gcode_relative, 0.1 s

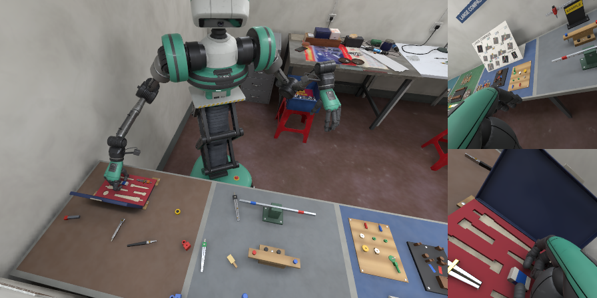R 272 -569 792, 1 2 -100, 87 -50 0, 13, tips 17 27 107, 17 67 107, 6 43 74, -10 40 66, -21 39 59. L 397 358 1086, 1 0 -100, -100 0 -1, 96, tips 15 12 123, 21 -106 124, 4 -106 125, -13 -107 122, -28 -104 102. Base. Camera 922 -274 1659, -63 22 -74, 30 95 2

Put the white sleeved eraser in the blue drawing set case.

T1 G91 G1 X-5.1 Y3.3 Z-0.3 A0.0 B0.0 C0.0 S13.5
